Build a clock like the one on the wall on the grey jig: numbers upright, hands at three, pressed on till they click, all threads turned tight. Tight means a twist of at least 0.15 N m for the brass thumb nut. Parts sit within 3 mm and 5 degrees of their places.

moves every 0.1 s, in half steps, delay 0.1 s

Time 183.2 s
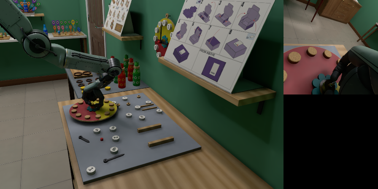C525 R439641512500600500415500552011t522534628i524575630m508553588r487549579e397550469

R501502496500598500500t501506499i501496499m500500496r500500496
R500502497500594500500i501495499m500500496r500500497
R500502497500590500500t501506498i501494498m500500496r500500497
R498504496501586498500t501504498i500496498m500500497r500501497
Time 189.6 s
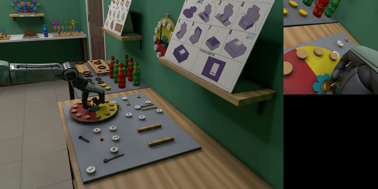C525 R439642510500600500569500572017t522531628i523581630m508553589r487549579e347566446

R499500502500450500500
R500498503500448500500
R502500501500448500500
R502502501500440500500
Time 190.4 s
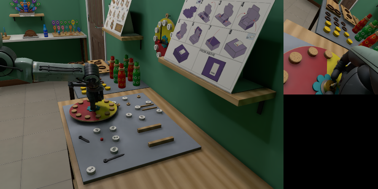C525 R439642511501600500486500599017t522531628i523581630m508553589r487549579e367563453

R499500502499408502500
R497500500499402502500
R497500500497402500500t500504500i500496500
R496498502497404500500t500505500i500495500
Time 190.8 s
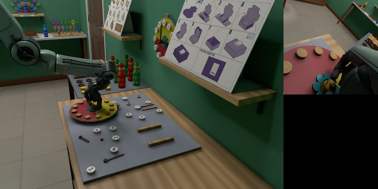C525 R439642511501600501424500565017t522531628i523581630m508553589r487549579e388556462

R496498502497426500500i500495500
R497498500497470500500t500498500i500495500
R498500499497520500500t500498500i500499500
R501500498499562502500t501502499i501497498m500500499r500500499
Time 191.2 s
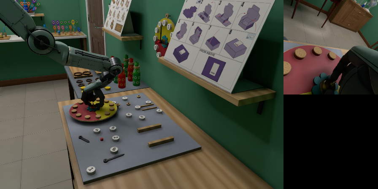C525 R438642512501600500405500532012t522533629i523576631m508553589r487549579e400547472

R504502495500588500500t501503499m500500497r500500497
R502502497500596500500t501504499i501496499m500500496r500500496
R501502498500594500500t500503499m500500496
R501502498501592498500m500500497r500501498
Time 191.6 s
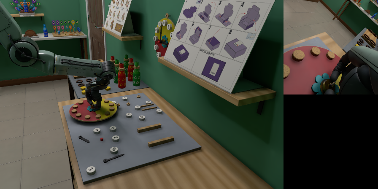C525 R439641511500600499451500587011t522535628i524575630m508553585r487549576e382559459

R500502497501590498500
R500502497501584498500r500501499
R500504497501576498500
R498504499500572497500
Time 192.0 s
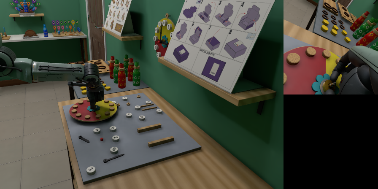C525 R440641510499600500512500599010t522535629i524575631m508553584r487550574e363564452

R498502499498564499500
R498502499501556498500
R497504500501550498500
R497504500498548499500
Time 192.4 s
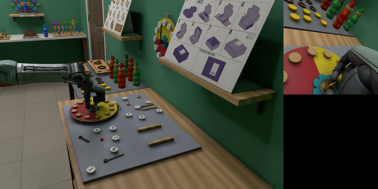C525 R439641510500600500549500587010t522535629i524576631m508553584r487550574e353565449

R497504500498546499500
R497504500498544499500
R497504500498544499500
R497504500500542500500
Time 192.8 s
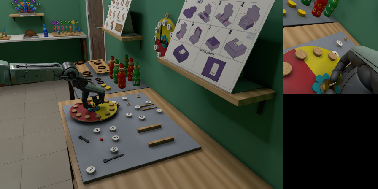C525 R439641510499600500578501562010t521535629i524576631m508553584r487550574e346566445

R497504500501542498500
R499504502498542499500
R499504502498542499500
R499504502498542499500
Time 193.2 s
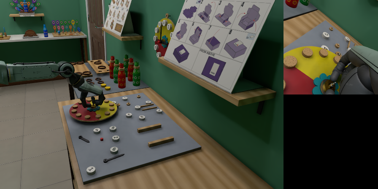C525 R439641509500600500594500534010t521535629i524576631m508553584r487550574e345566444

R499504502498544499500
R499504502498544499500
R499504502498546499500
R499504502498552499500
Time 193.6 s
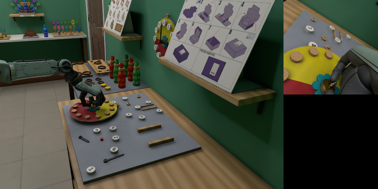C525 R439641509500600500600500506010t521535628i524576631m508553584r487550574e347566445

R499504502500556500500
R498504503499558502500
R498504503497566500500t502502499i500496498
R498504503497576500500
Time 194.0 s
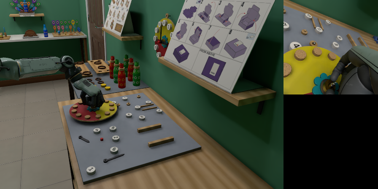C525 R438641509500600501590500457010t522535628i524576631m508553584r487550574e354565454

R499504504499582502500
R499504504499586502500
R499502504499588502500
R499502504499590502500
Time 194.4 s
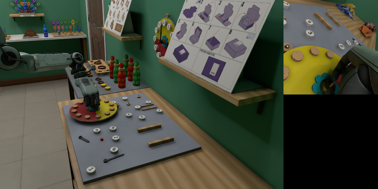C525 R437642510501600501554501416010t522535628i524576630m508553584r487550574e363562466

R502502504498592503500
R502502504498592503500
R502502504499592502500
R502502504499578502500
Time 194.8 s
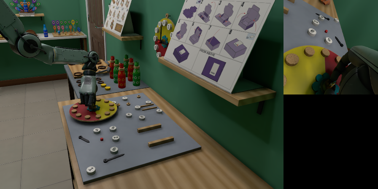C525 R437642510501600501479501402010t523535628i524576630m508553584r487550574e384551484

R502502501499542502500
hold
hold
R501502498500492500500
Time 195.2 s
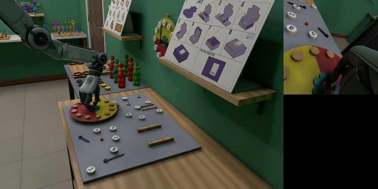C525 R437642511500600500461500408010t523536628i523576630m508553584r487550574e389547487

R501502498500478500500t500501500i500498500
R501504498500450500500t499500500i500501500
R501504498500424500500t500499500
R500504497500410500500t500498500i500501500
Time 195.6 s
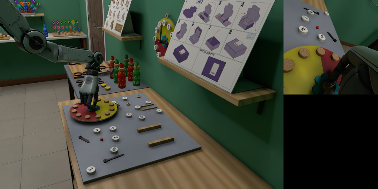C525 R438642510500600501487501401010t523536628i523577630m508553584r487550574e384551485

R500502497498406499500i500501500
R502500497500408497500t500497500i500502500
R504500498500408497500i500503500
R501500498500408497500m500500501r500500501
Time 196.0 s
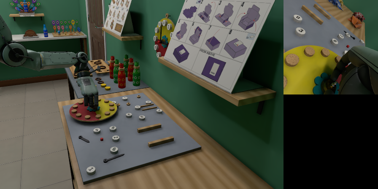C525 R438642510499600500560501420015t523532628i523579630m508553584r487550574e364562467

R501500498500414497500t499500500m500500503r500499503
R503500500500418497500m500500504r500499504
R503498500501424498500t499500501m500500504r500499504
R503498500501434498500m500500503
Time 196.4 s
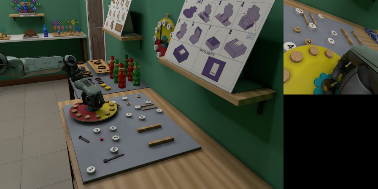C525 R438642509499600499595501469016t522532628i523581630m508553587r487549578e353565452

R503500500502440497500
R503500500501442498500
R502500501501448498500
R502498501501454498500
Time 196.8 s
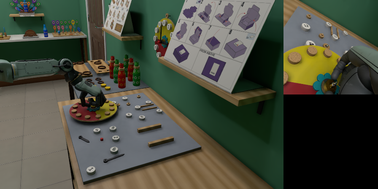C525 R439642509499600499600501507016t522532629i523581630m508553589r487549579e348566447

R500500500501456498500
R502500501501458498500
R503500500500458500500
R501500498500458500500
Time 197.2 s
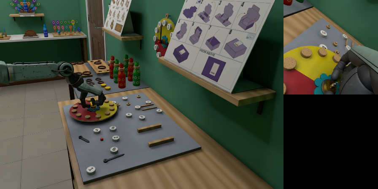C525 R439642510500600500590500543016t522532629i523581630m508553589r487549579e345566445

R502500501500458500500
R502500501500458500500
R502500501500458500500
R502500501500458500500
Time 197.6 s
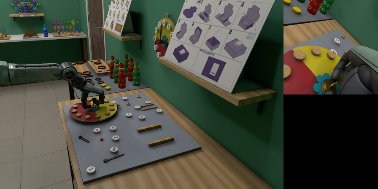C525 R439642510500600500572500569016t522532629i523581630m508553589r487549579e347566446

R500500500500456500500
R500500500502450501500
R500500503502448501500
R500500503500448500500
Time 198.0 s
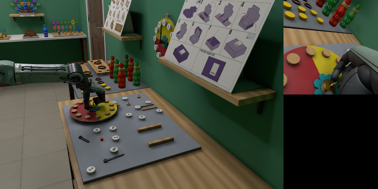C525 R439642510500600500542499591016t522532629i523581630m508553589r487549579e353565449

R502500501499440502500
R502500501499432502500
R500500503500426500500
R499500502499418502500
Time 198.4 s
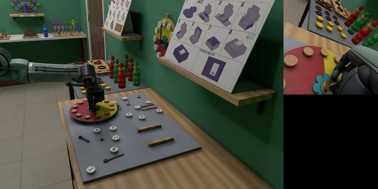C525 R439642511501600500501500600016t522532629i523581630m508553589r487549579e363564452

R499500502497412500500
R499500502499408502500
R498500503499404502500t500501500
R498498503497402500500t500504500i500496500
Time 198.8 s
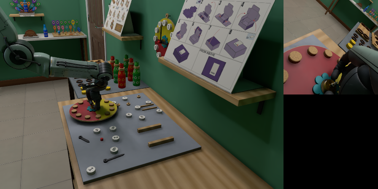C525 R439642511501600501431500573016t522532629i523581630m508553589r487549579e388556462

R497500500497402500500t500505500i500495500
R496498499496426502500i500495500
R497498500496470502500t500498500i500499500
R498500499497520500500t500501498i500497498m500500499r500500499
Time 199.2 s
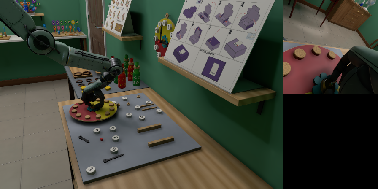C525 R439642512500600500405500530011t522535629i523577631m508553589r487549579e400547473

R500500497500562500500t501505497i501494497m500500496r500500497
R502502497500586500500t501508497i501492497r500500496
R502502497500596500500t501504499i501496499m500500496
R501502496500596500500i500497500m500500496r500500497
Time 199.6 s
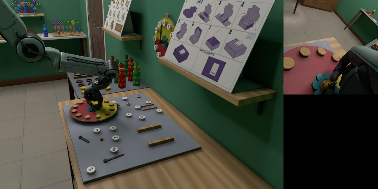C525 R439642511500600500436500577010t522535628i524575630m508553585r487549576e388556462

R500502497500594500500m500500496r500501497
R500504497501590498500t501503499m500500498
R498504496501584498500
R497504498501576498500
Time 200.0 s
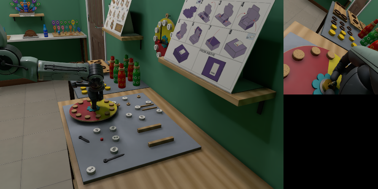C525 R440642511499600500498500600010t522535628i524576630m508553582r487550573e367563453

R498504499498572499500
R497504500498566499500
R497504500501556498500
R497504500501550498500
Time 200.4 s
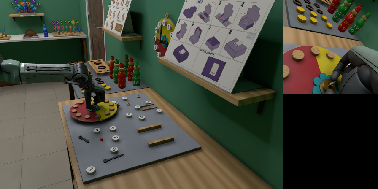C525 R440642510499600500545500589010t522535628i524576630m508553582r487550573e353565449

R497504500500548497500
R497504500498548499500
R497504500500546500500
R499504502498542499500
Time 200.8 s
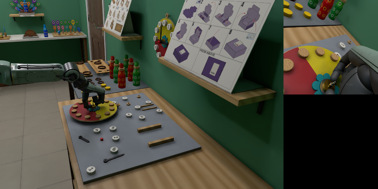C525 R439642510499600500570500571010t522535628i524576630m508553582r487550573e348566446

R499504502498542499500
R498504503500542500500
R498504503501542498500
R499504502498544499500
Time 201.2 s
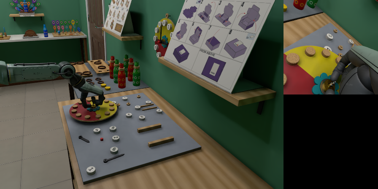C525 R439642509499600500589501546010t521535628i524576630m508553582r487550573e345566445

R499504502498544499500
R498504503498544499500
R499504504498544499500
R500504503498546499500
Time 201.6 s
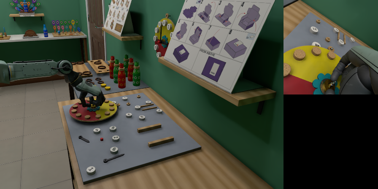C525 R439642509500600500599500510010t521536628i524576630m508553582r487550573e347566446

R500504503500552500500
R500504503500558500500
R499504504498560499500
R499504504497566500500
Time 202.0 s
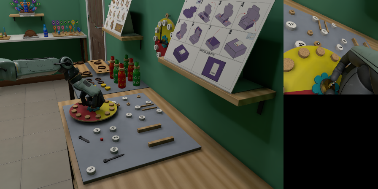C525 R438642509500600501595500469010t521536628i524576630m508553582r487550573e352565451

R500504503499574502500
R502504504500582500500
R501504506497586500500
R501504506499590502500
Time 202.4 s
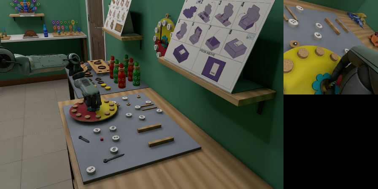C525 R437642509501600501567500426010t521536628i524576630m508553582r487550573e360564462

R502504504499592502500
R502504504499592502500
R502504504499592502500
R503504502499592502500
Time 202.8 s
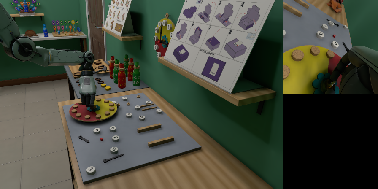C525 R437642510501600501497501400010t521536628i523576630m508553582r487550573e379554482

R503502502499578502500
R503502500499542502500
hold
hold
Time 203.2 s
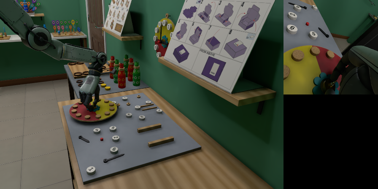C525 R437642511501600500462500407010t521536628i523576630m508553582r487550573e389547487

R501504498500494500500t502501500m500500501r500500501
R501504498500484500500t500501500i500499500
R501504498500466500500t499500500i500501500m500500499r500500499
R502504497500452500500t499499500m500500499r500500499
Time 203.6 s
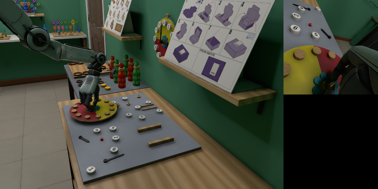C525 R437642511500600500470500405010t522536628i523576631m508553582r487550573e388548487

R502504497500446500500i500501500
R500504497500446500500t500498500i500501500
R500502497498446499500t500497500i500502500
R501502498500444497500t500496500i500503500
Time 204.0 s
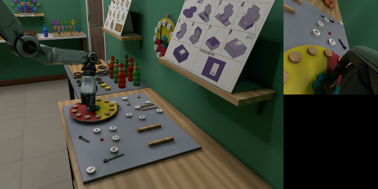C525 R437642510499600500515500401013t521534628i523578631m508553581r487550572e376556479

R500500500501446498500m500500501r500500501
R501500498501446498500t500499501m500500504r500499504
R501500498500446497500t501501501m500500506r500499505
R501500498500450497500m500500506r500499505
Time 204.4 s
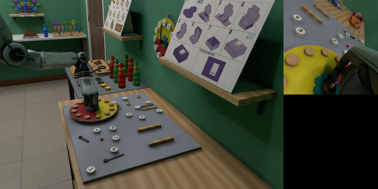C525 R438642510500600500553500416016t521531629i523581631m508553585r487549576e366561469

R500500500500470500500
R500502500500490500500m500500502r500500502
hold
Rt500501500i500498500r500500501
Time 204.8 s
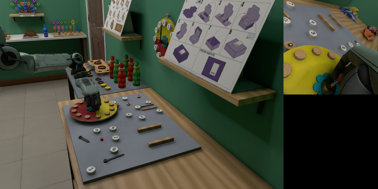C525 R438642510500600500565500424016t522532629i523581631m508553589r487548579e363563466

Rt500505500i500495500
hold
Ri501495500
Rt500501498i500497498
